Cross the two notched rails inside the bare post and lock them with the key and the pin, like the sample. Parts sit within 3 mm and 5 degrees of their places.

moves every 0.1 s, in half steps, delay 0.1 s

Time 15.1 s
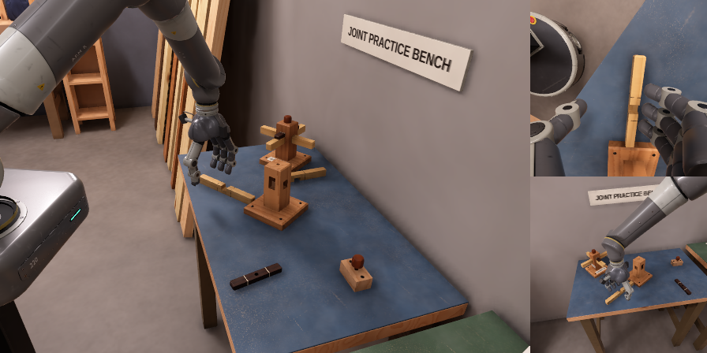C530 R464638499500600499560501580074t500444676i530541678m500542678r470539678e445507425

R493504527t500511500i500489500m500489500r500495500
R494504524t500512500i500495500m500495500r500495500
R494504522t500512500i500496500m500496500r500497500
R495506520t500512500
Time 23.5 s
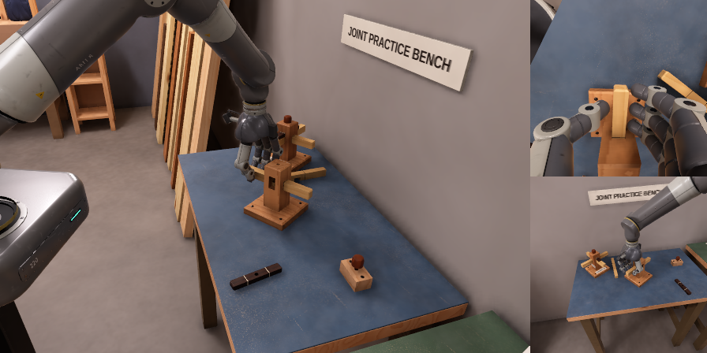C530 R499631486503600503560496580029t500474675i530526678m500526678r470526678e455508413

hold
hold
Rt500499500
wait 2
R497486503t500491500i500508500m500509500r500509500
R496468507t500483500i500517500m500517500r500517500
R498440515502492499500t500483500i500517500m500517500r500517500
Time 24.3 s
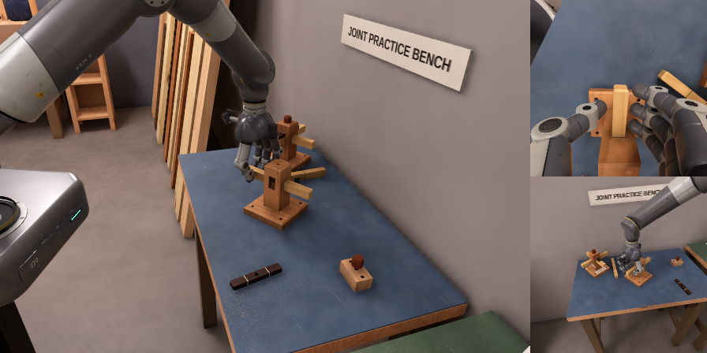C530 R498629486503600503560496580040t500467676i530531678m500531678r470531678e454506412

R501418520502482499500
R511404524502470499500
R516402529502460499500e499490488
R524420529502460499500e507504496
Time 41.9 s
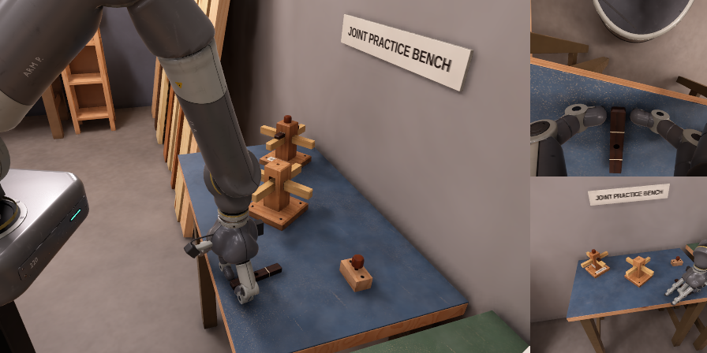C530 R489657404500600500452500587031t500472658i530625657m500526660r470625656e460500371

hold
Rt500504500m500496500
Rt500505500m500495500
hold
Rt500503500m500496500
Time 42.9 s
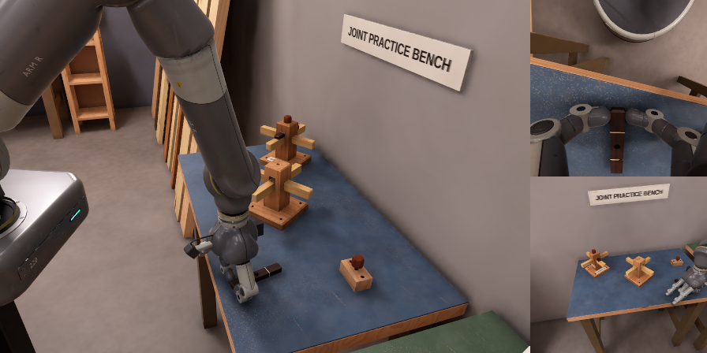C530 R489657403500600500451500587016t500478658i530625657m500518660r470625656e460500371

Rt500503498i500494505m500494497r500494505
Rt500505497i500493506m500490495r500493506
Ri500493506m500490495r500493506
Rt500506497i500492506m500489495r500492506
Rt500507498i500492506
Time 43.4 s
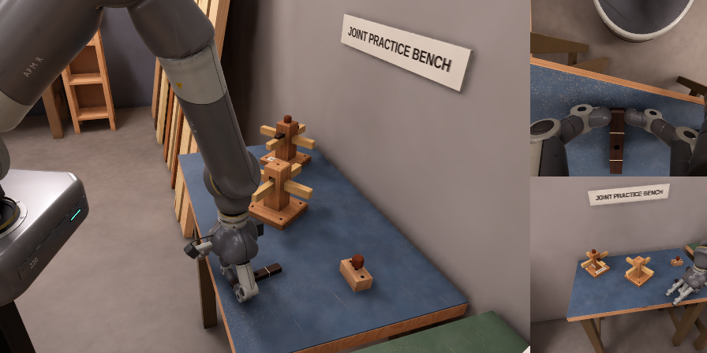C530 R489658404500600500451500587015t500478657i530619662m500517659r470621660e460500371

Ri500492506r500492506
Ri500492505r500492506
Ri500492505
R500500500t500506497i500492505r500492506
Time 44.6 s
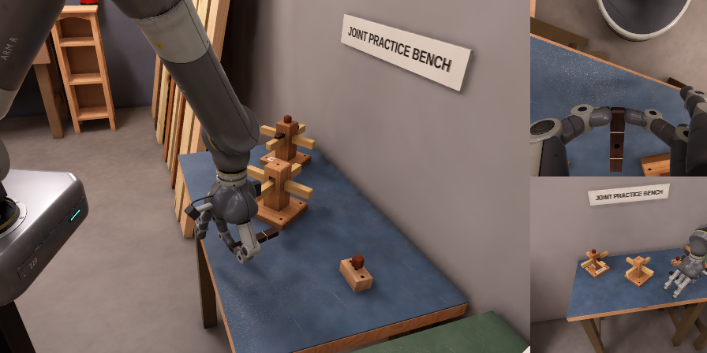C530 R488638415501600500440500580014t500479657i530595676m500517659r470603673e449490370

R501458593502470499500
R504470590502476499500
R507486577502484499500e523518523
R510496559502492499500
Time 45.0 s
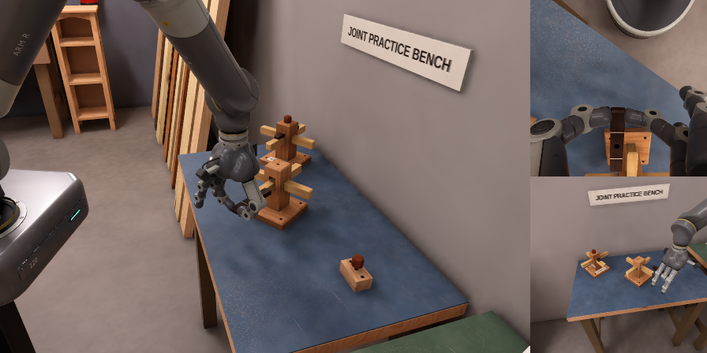C530 R488628436501600501424500565014t500479657i530595676m500517659r470599675e449490375

R510504537
R506508521
R502506508
hold
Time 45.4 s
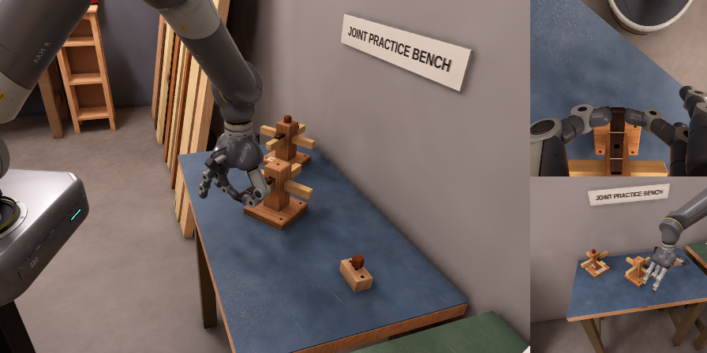C530 R490629445501600502422500562014t500479657i530595676m500517659r470598675e453494379

hold
hold
R503502503500498500500
R506504507
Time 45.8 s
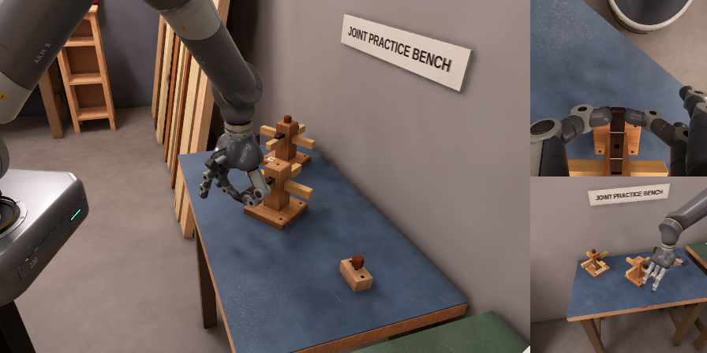C530 R490629445501600502421500562014t500479657i530595676m500517659r470598675e454494379

R506504507
R506504507502500501500
R506502509
R509500510500500500500
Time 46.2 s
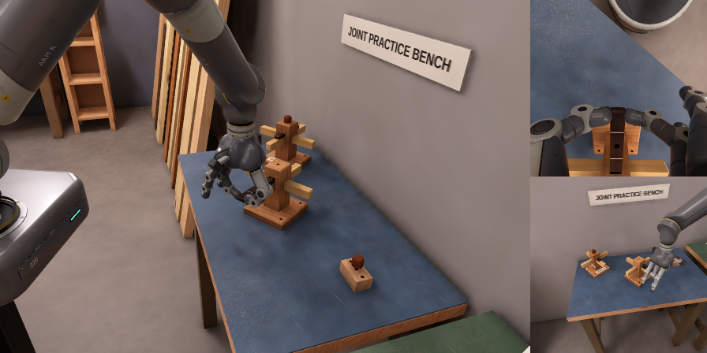C530 R491630447501600503421499561014t500479657i530595676m500517659r470598675e455496380

R510500514
R511500518
R516500521
R519500524
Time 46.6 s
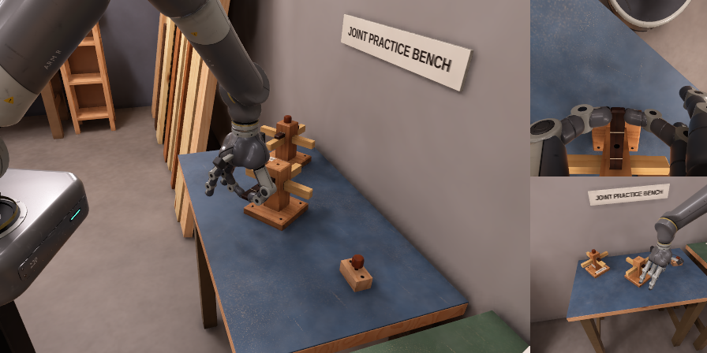C530 R494630451500600503421499561014t500479657i530595676m500517659r470598675e458498382

R520498528
R521498532
R522500529
R522500527
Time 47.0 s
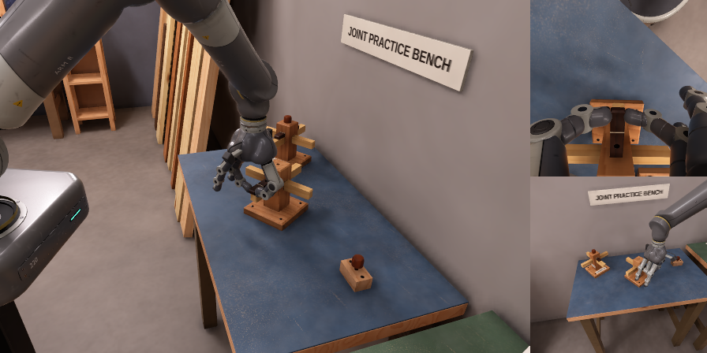C530 R499630457500600502421499561014t500479657i530595676m500517659r470598675e461502386

R519500526
R517500524
R516500521
R512498515
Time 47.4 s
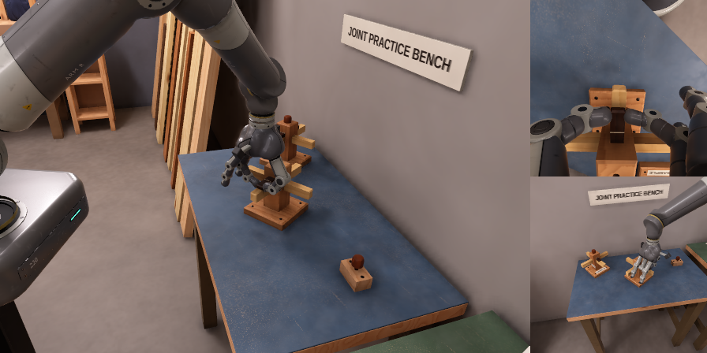C530 R503630463500600502421499561014t500479657i530595676m500517659r470598675e463505390

R508500512
R506500509
R504500505
hold
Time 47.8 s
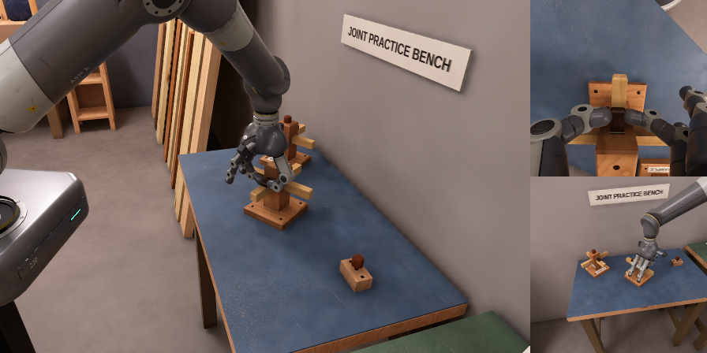C530 R505630465500600502421499561014t500479657i530595676m500517659r470598675e464507391

hold
Rt500504498m500491496r500499500
Rt500501500m500497499
Rt500499500m500501500r500501500
Rt500498500m500502500r500501500
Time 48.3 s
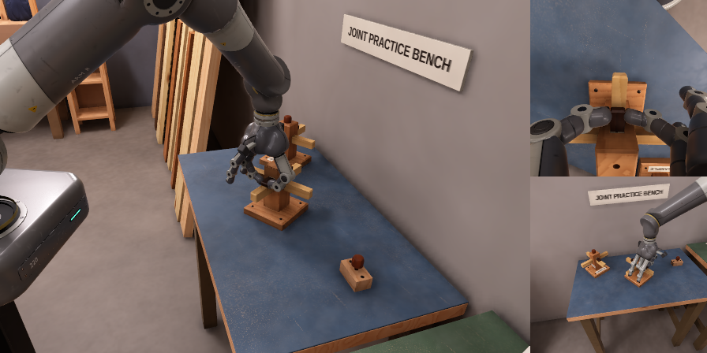C530 R505630465501600503421499561017t500478658i530595676m500518660r470599675e464507391

Rt500497500m500503500
Rt500496500m500504500
Rt500494500i500514492m500507500r500512492
Rt500496500i500519489r500519488
Ri500520488r500520487
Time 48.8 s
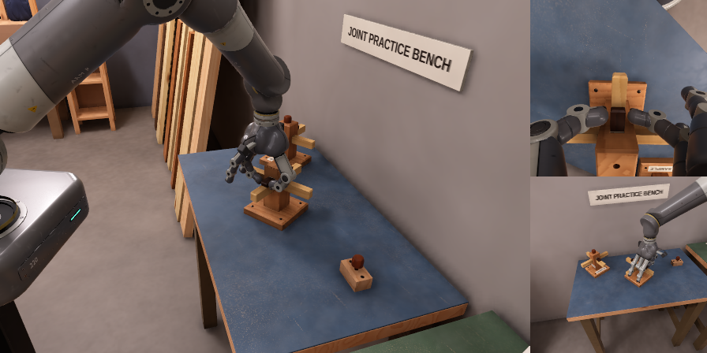C530 R505630465501600503421499561028t500473657i530605671m500525660r470608670e464507391

Ri500517488r500515489
Ri500512491r500508493
hold
Ri500504497r500503497
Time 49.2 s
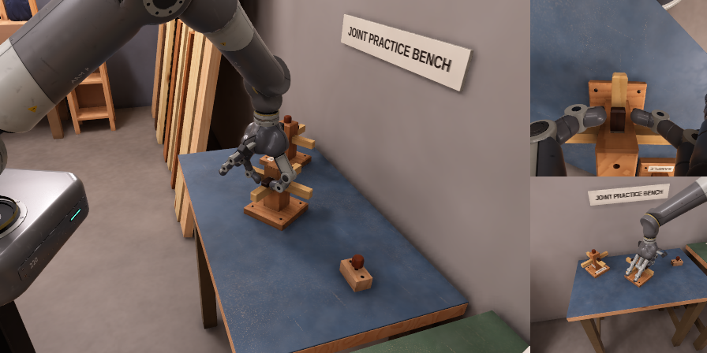C530 R505630465501600503421499561031t500472657i530624658m500526660r470621661e464507391

Rr500505496
Ri500501499
R500498500t500496500m500504500r500504496
R498488494t500494500m500506500r500501499
R496474486m500506500
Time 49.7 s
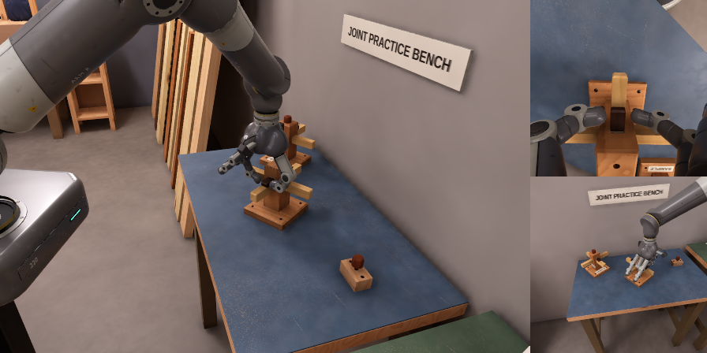C530 R505630465501600503421499561034t500470657i530623658m500528660r470625657e463506391

R500458471
R510448454
R533452437
R550464426498498501500
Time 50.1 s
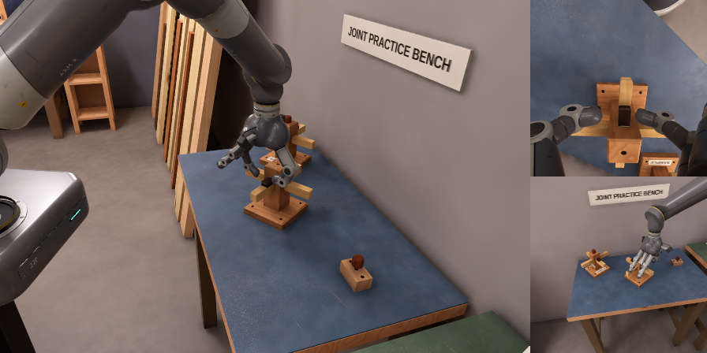C530 R506620457501600503421499561043t500466657i530623658m500533660r470625657e459500383

R566482422
R570498423499498502500
R575508426498498501500
R576516428498498501500
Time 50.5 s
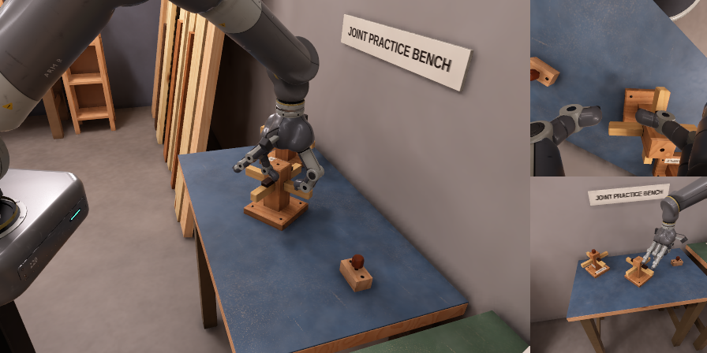C530 R521617440500600502420499560043t500466657i530623658m500533660r470625657e462501375

R577522431498498501500
R577528433498498499500
R576534436498498499500
R572538439
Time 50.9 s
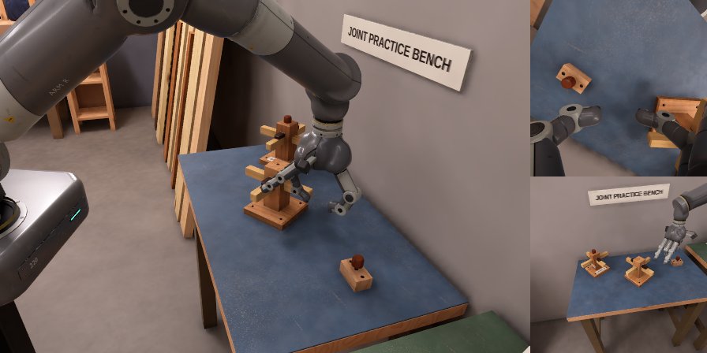C530 R538622425500600501419499558043t500466657i530623658m500533660r470625657e469510370

R568542446499498498500
R560544453
R544542465
R529538476
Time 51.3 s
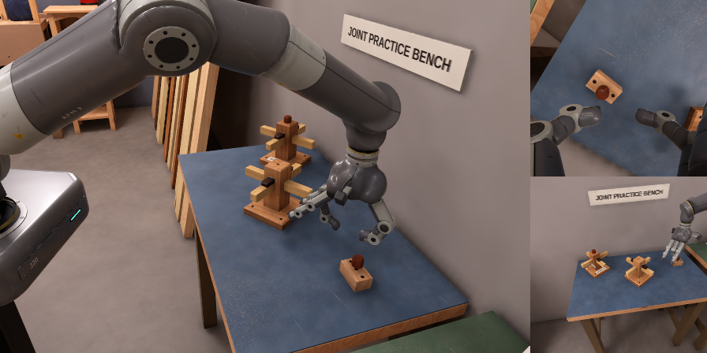C530 R551631414499600500418499557043t500466657i530623658m500533660r470625657e475519368

R515530488
R507518496
R502508499
R500502500
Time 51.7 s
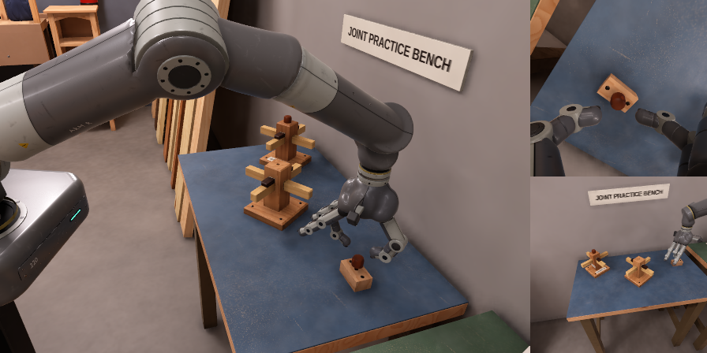C530 R555637411500600500418500557043t500466657i530623658m500533660r470625657e478525368

hold
hold
R500510500
R498522499498500501500
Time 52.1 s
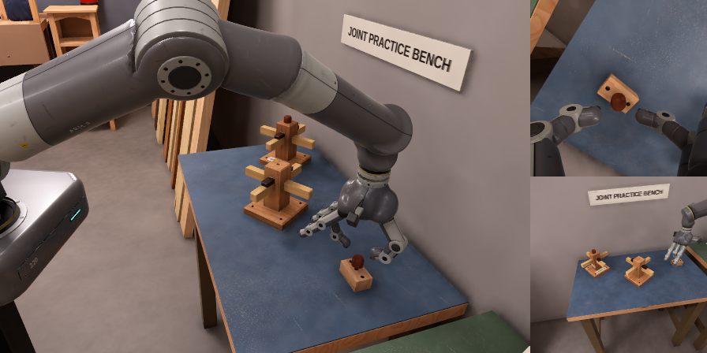C530 R555638411500600500418500557043t500466657i530623658m500533660r470625657e478525368

R498528499
R500526500t500502500
R500522500t500501500m500498500
R500518500t500503501m500496500e506514492
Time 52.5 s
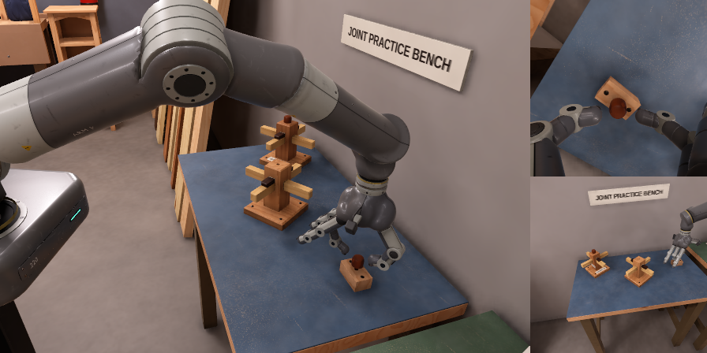C530 R555644411500600499418500557043t500466657i530623658m500533660r470625657e479528368

R500512500t500503500i500501499m500497499r500499501e504510493
R499508498t500502500m500497500r500499500
Rt500502499m500496499r500498501
Rt500499500i500502498m500500501r500501499
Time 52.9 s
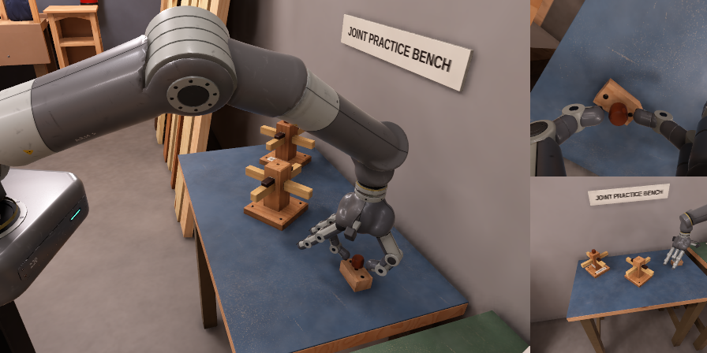C530 R555646410500600499418500557037t500469658i530623659m500529660r470624658e480530368

Rt500502500i500501499m500497499r500499501
Ri500502498m500497501r500501499
Rt500505500m500495500
hold
Rt500504500m500495500
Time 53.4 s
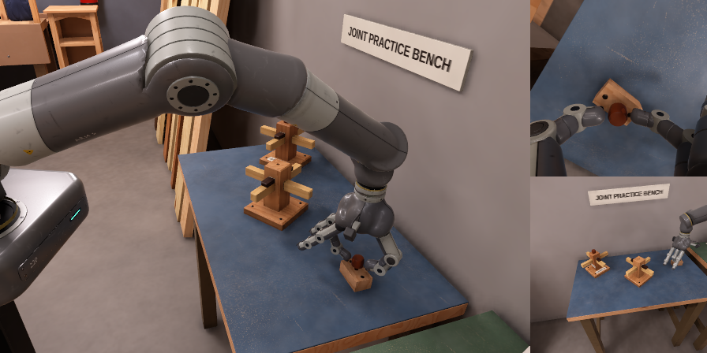C530 R555646411500600499418500557031t500471658i530622660m500525660r470624657e480530367

Rt500503500m500495500
Rt500503500m500495500
Rt500499500m500499500
Rt500502498i500501499m500496497r500498502
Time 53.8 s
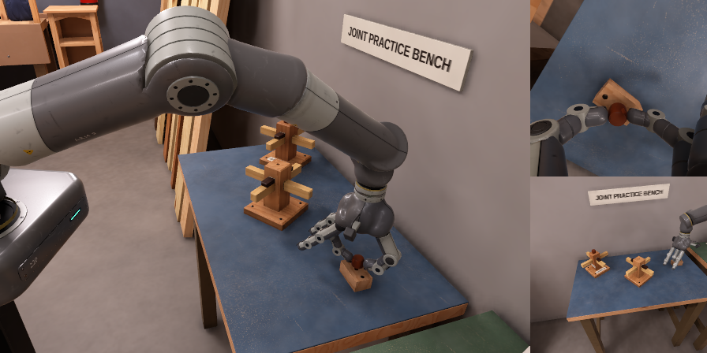C530 R555646411500600499418500557023t500474658i530622660m500521660r470624657e480530367

Rt500504497i500497502m500491495r500496504
Rt500506497i500493505m500489495r500492506
Ri500492506m500491496r500492506
Rt500507498i500495504m500490496r500492506
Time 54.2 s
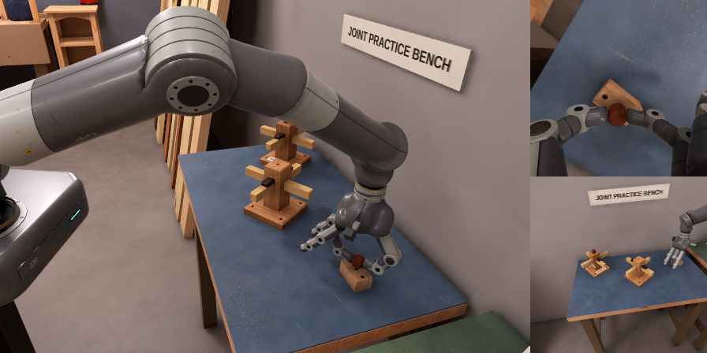C530 R555646411500600499418500557021t500475657i530615665m500519659r470621660e480530367

Ri500498501r500492505
Rm500489496r500492505
R500498500r500492505
R500486500i500502498r500493504
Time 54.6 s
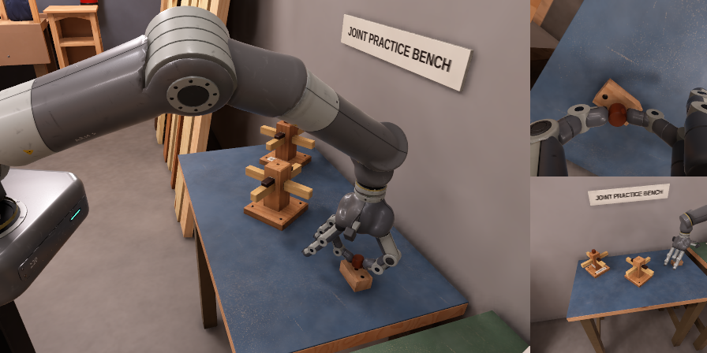C530 R555646411500600499418500557020t500475657i530605672m500519660r470609668e480530367

R500470500r500494504
R499446502r500494504
R496426507r500495503
R482418526r500493504
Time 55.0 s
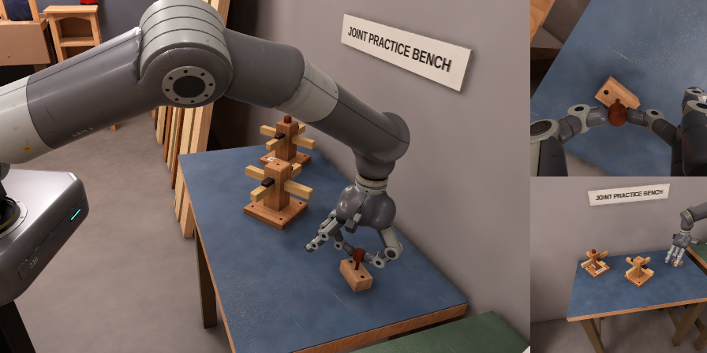C530 R555640411500600500418501557020t500475657i530602674m500519660r470603672e478526367

R469418546r500493503
R461424562
R455436570
R450446576
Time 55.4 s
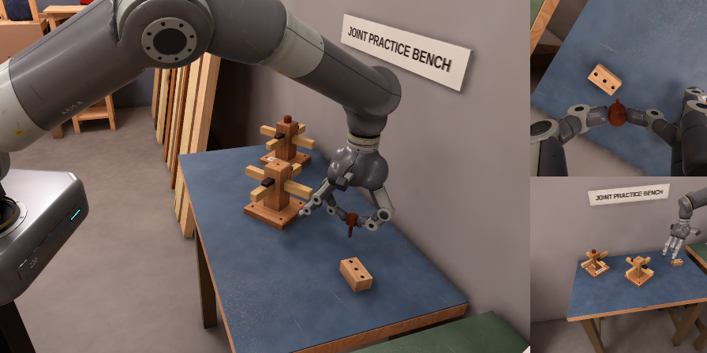C530 R548620422501600500418501557020t500475657i530602674m500519660r470595676e470512372

R449452578
R445456581
R446462583
R446468583502500499500
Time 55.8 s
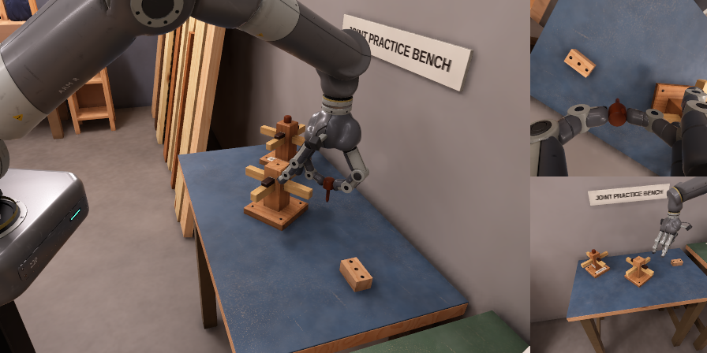C530 R538611437501600499418501557020t500475657i530602674m500519660r470594676e466507378

R444472584
R444476584
R445482586e490498538
R448492583e494504539
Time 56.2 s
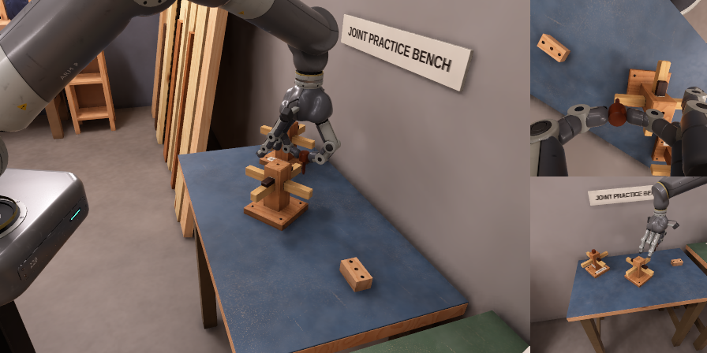C530 R524604459501600500418501558020t500475657i530602674m500519660r470594676e461503389

R452500573e494506539
R462512558
R472520541
R485520523
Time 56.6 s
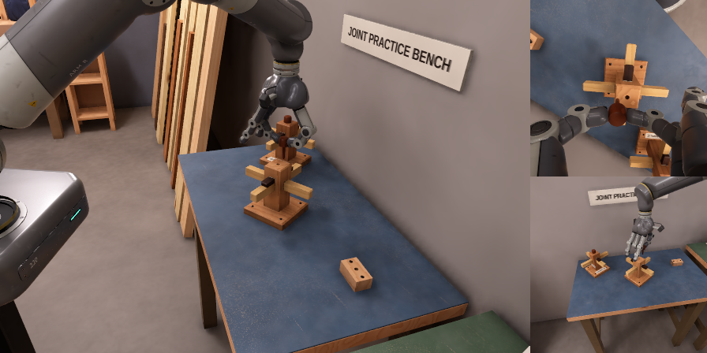C530 R515604473501600500418501558020t500475657i530602674m500519660r470594676e461505395

R494516508
R498510501
hold
hold
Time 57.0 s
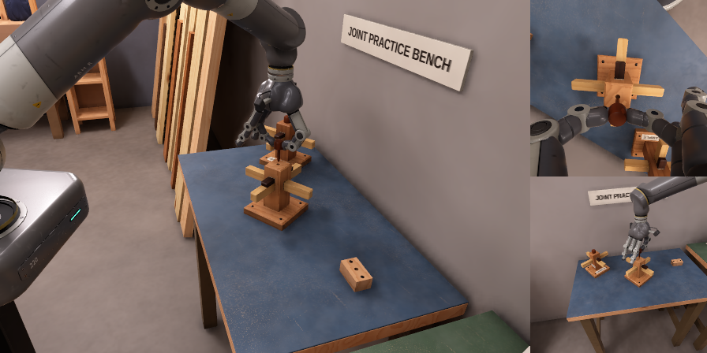C530 R513608476501600500418501558020t500475657i530602674m500519660r470594676e461506398

hold
R500502500
R501506502499500502500
R500508500
R500508500
